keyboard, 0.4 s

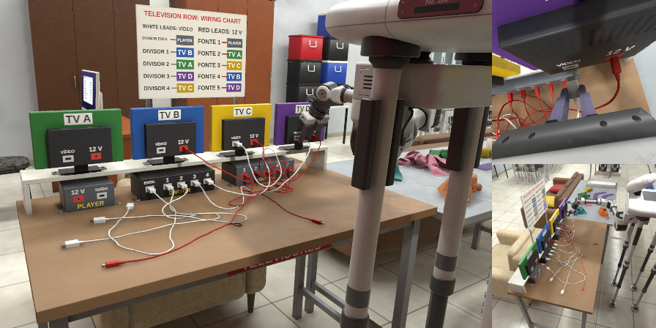R 241 291 1586, -26 86 43, 85 -1 52, 20. Base. Camera 467, 1 25 97, 100 -3 0

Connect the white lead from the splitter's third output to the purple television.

> a5 r3 w11 x20
